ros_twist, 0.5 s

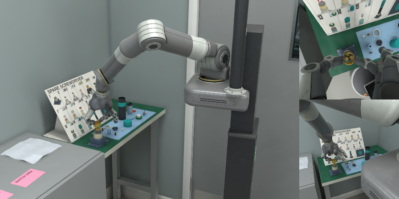R 612 91 114, 27 -21 -94, -51 -86 5, 29, tips 0 -28 158, 30 95 176, 0 24 161, -30 94 176. Base. Camera -200 1776 899, 29 -90 -34, -95 -30 0

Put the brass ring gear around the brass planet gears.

twist: {linear: {x: -0.001, y: 0.001, z: -0.020}, angular: {x: 0.00, y: 0.00, z: 0.01}}
gripper: {position: 0.014}
thumb: {thumb_x: 0.000, thumb_y: 0.000, thumb_z: 0.000}
index: {index_x: 0.000, index_y: 0.000, index_z: 0.000}
middle: {middle_x: 0.000, middle_y: 0.000, middle_z: 0.000}
ring: {ring_x: 0.000, ring_y: 0.000, ring_z: 0.000}
cmd_vel: {linear: {x: 0.000, y: 0.000}, angular: {z: 0.000}}
